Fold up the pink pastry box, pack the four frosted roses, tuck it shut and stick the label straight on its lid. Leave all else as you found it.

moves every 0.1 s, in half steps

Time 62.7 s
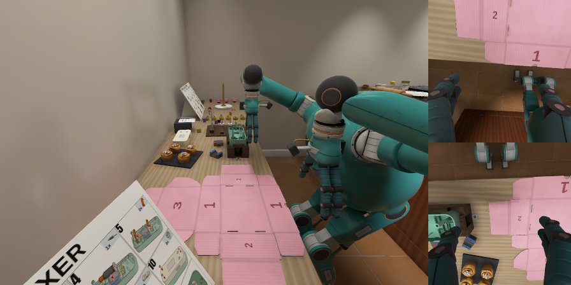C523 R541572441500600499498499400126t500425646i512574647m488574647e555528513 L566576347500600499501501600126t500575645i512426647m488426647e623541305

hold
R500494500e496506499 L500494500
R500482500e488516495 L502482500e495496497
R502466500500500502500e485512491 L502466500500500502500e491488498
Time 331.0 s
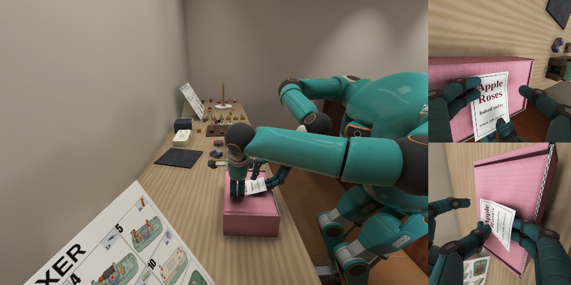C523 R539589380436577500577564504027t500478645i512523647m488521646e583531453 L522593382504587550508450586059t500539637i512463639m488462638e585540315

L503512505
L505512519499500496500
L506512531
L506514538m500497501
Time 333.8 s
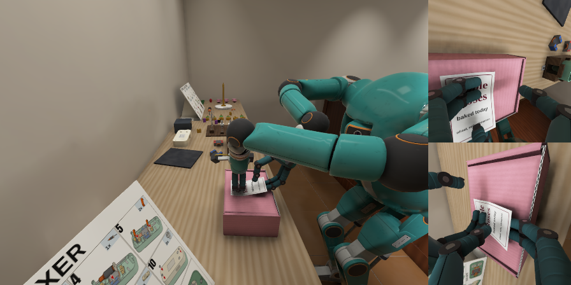C523 R541590380442582500582558503026t500478645i512520646m488521647e583532453 L524593391505587549507451587059t500539637i512464638m488463638e583540318

R518500497498500478500 Lm500496502
R522498496499500480500i500506501
R521498495498498484500i500508501 Li500487502
R510498498i500502500 Li500487502m500495501
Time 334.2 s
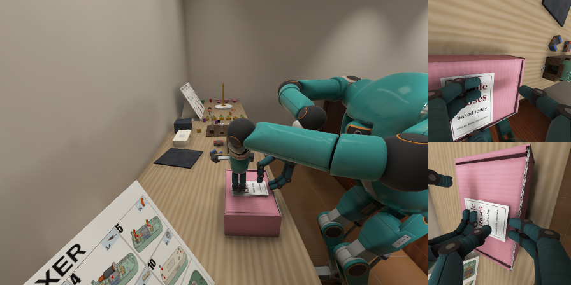C523 R545590379453588498588547503028t500478645i512524647m488521647e583533454 L524593391504587549507451587060t500539637i512463638m488463639e583540318

Ri500498500 Li500487502
hold
hold
hold
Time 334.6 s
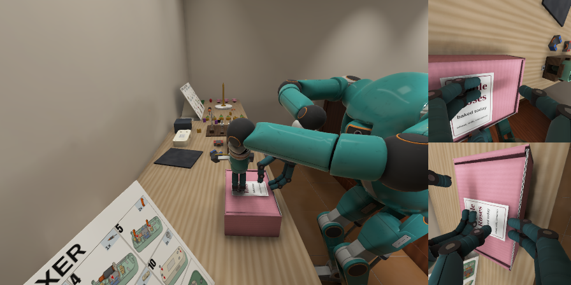C523 R545590379453588498588547503027t500478645i512522647m488521647e583533454 L524593391504587549507451587060t500539637i512462638m488462639e583540318

Ri500499500 Li500487503
R496502499
Li500486503
hold
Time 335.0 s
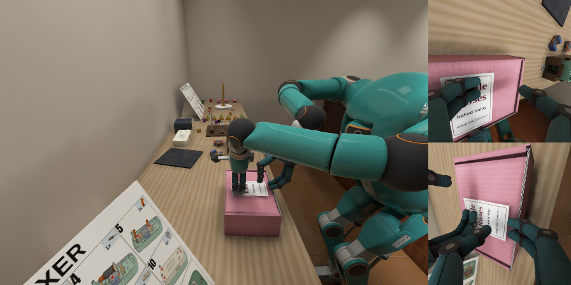C523 R545590379453588498588547503026t500478645i512521647m488521647e583533454 L524593391504587549507451587060t500539637i512462639m488462639e583540318

hold
R514486505 L500514494
R530468513500500502500 L500512494
R540454529502500508500 Li500486502
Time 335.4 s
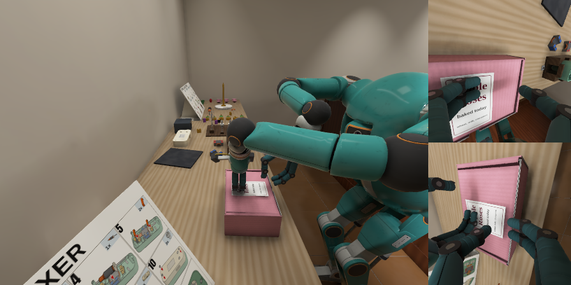C523 R549586381452588499588548503026t500478645i512521647m488521647e582531456 L524593391504587549507450587060t500539637i512462639m488461639e583540318

R548450543501500512500 L499512496
R556446556502502516500
R557446562503502518500e499452546 Lm500497500
R556444564503500518500e503448545
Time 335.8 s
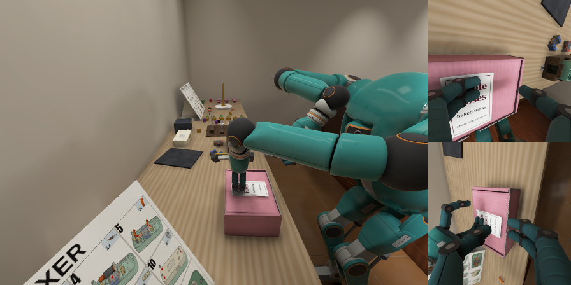C523 R561574394441581499581559503026t500478645i512521647m488521647e581522466 L524593391504587549507450586061t500539637i512462639m488460639e583540318

R553448561502500516500 Li500487501m500498500
R532468537502500510500
Lm500499500
hold
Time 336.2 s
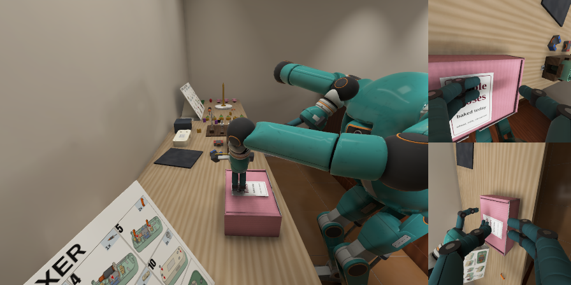C523 R567568400436577500577564504026t500478645i512521647m488521647e582515471 L524593391504587549507450586061t500539637i512462639m488460639e583540318

R498502499 Lm500499500
L499512496i500487501m500499500
L500510506m500501500
L500510516500498498500
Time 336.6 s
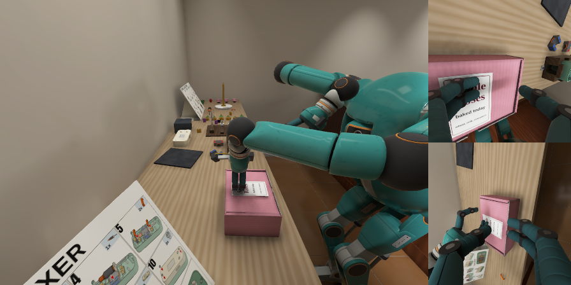C523 R567568400436577500577564504026t500478645i512521647m488521647e582515471 L524592392504587549507451587062t500539637i512459639m488460639e583540319

L500512525i500489501
L501512529500500498500i500492501m500501500
L508512525i500495502
L519510518i500498502m500501500
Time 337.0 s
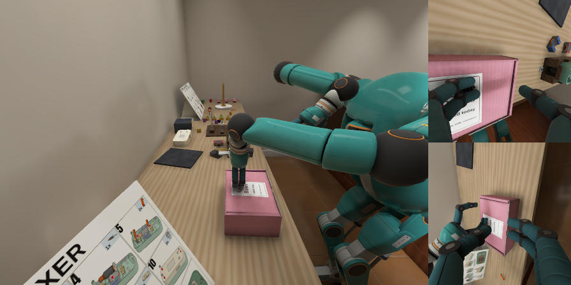C523 R567568400436577500577564504026t500478645i512521647m488521647e582515471 L524592396503588548506452588064t500539637i512454638m488461639e581539321

L529510507i500500502
L535508499i500500502
L533508492501500498500i500500502
L525506485i500499502
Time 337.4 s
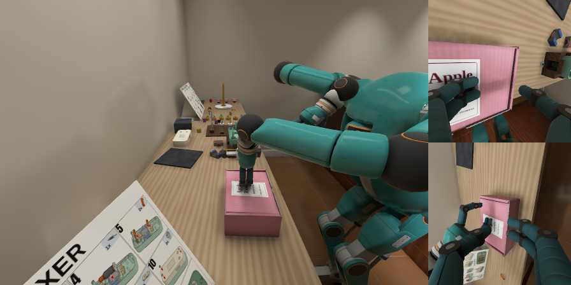C523 R567568400436577500577564504026t500478645i512521647m488521647e582515471 L531593396504588548507452587061t500539637i512460639m488462639e584539317

L517506479i500499502
L511506472i500498501
L505506464
L500506461
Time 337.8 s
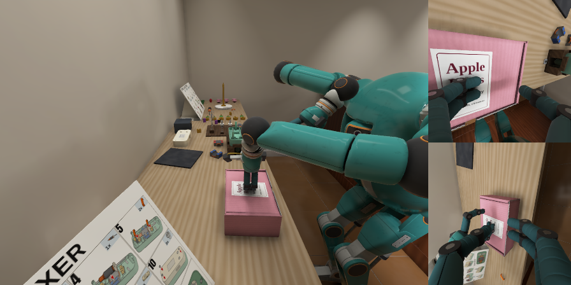C523 R567568400436577500577564504026t500478645i512521647m488521647e582515471 L533593391504587548506452587060t500539637i512463640m488462639e587539313

L498506459500500500500
L498508459i500495500
L503508464i500494500
L511508468
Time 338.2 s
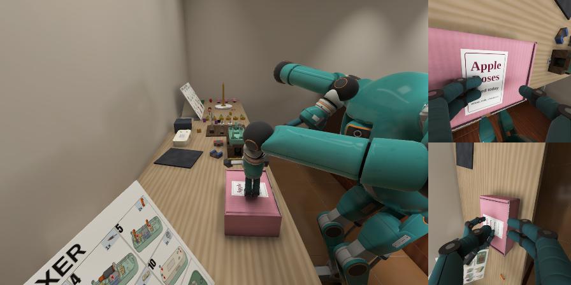C523 R567568400436577500577564504026t500478645i512521647m488521647e582515471 L533593383503587548507451587058t500539637i512464639m488463638e590539309

L521506476i500493501
L527506483i500492501m500498500
L531508494i500492501
L532508502i500492501
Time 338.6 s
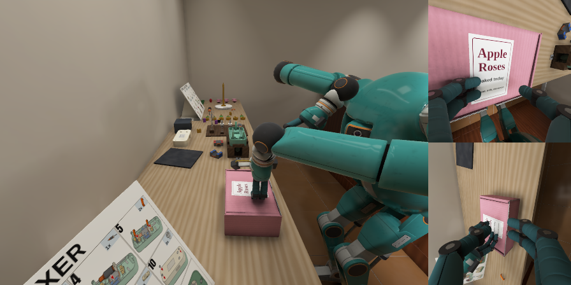C523 R567568400436577500577564504026t500478645i512521647m488521647e582515471 L539594381503588548507452587060t500539637i512463638m488462638e594538305

L526508512
L520508520i500493501
L514508530
L509508537i500495502
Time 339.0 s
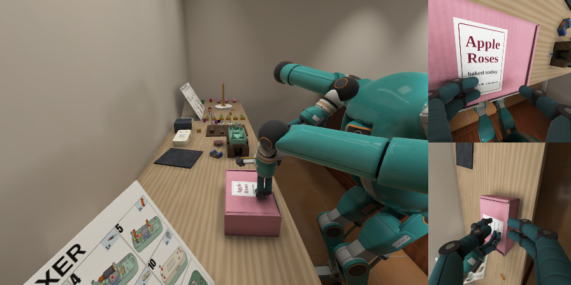C523 R567568400436577500577564504026t500478645i512521647m488521647e582515471 L542593385503588548507452588062t500539637i512459638m488462638e594537304

L507510542
L505508542i500497502
L505508542i500498502
L504508538
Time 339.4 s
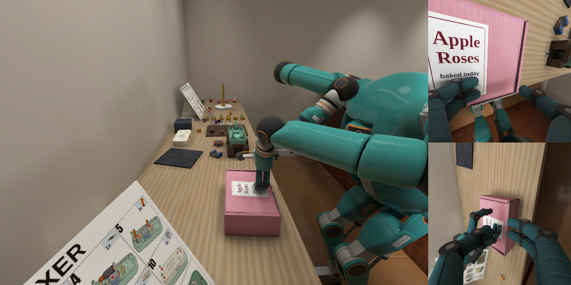C523 R567568400436577500577564504026t500478645i512521647m488521647e582515471 L543593394503588548507452588061t500539637i512460638m488462638e590538308

L504508524i500499502
L502508510i500499503
hold
hold
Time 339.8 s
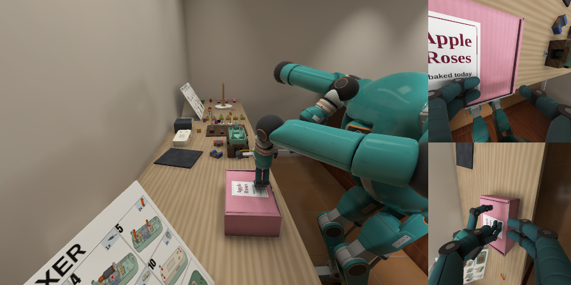C523 R567568400436577500577564504026t500478645i512521647m488521647e582515471 L543593395503588548507452588060t500539637i512461639m488462638e589539310

L500484494i500498502
L500466485
L498456468499500504500i500501499
L499456449496500509500i500502498
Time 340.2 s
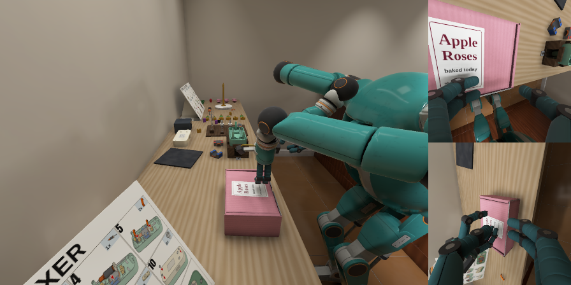C523 R566568400436577500577564504026t500478645i512521647m488521647e582515471 L543586390502588547508453588061t500539637i512460640m488462638e591536308

L500456428493498512500i500502498
L499458414489498515500i500501499
L499460405489498515500
L499462407490498517500
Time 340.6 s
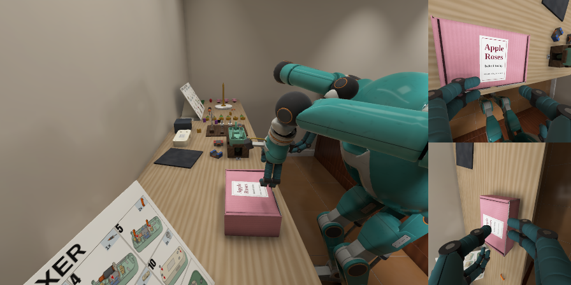C523 R566568400436577500577564504026t500478645i512521647m488521647e582515471 L542577371491591541511460591060t500539637i512462639m488462638e602529298

L499462407490498517500
L499460407488500518500
L499460407488498518500
L499462407490498517500
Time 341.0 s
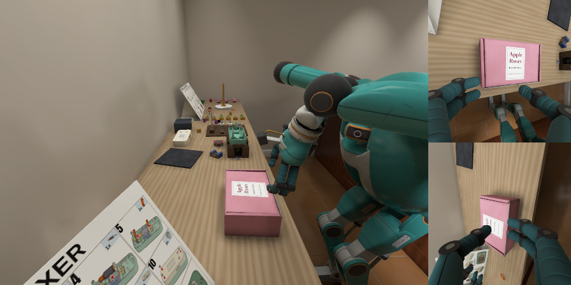C523 R566568400436577500577564504026t500478645i512521647m488521647e582515471 L542569351478592533514469594060t500539637i512462639m488462638e615522291

L499462407489498515500
L499464414489498515500
L499478447
hold
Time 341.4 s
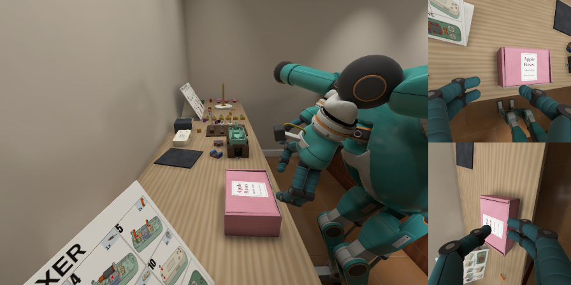C523 R567568400436577500577564504026t500478645i512521647m488521647e582515471 L541563336470591528516476596060t500539637i512462639m488462638e626517288

L498500500498500500500
hold
hold
hold
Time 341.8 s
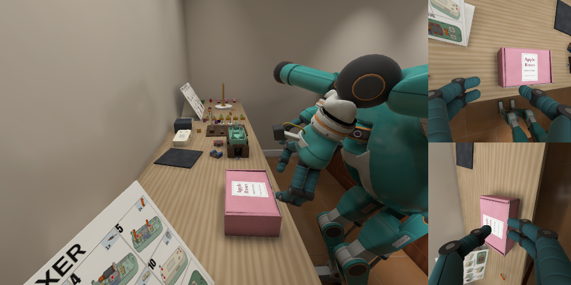C523 R567568400436577500577564504026t500478645i512521647m488521647e582515471 L541563336470591527516477596060t500539637i512462639m488462638e626517288

hold
hold
hold
hold
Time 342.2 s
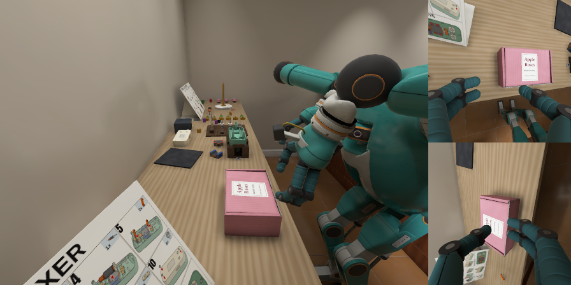C523 R566568400436577500577564504026t500478645i512521647m488521647e582515471 L541563337470591527516477596060t500539637i512462639m488462638e626517288

hold
hold
hold
hold
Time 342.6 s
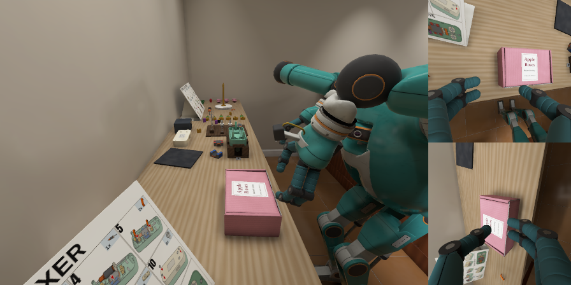C523 R567568400436577500577564504026t500478645i512521647m488521647e582515471 L541563337470591527516477596060t500539637i512462639m488462638e626517288

done
